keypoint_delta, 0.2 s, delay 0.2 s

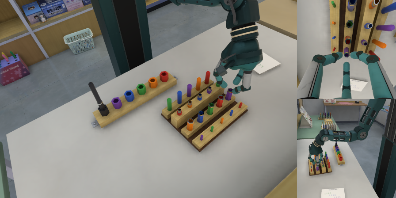R 203 453 408, 0 100 0, -21 0 98, 25, tips 0 -21 152, 18 11 153, -18 11 152. Camera 546, -9 77 64, 99 11 0

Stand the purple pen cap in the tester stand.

R499502500503499495501499504i500501500m500501500
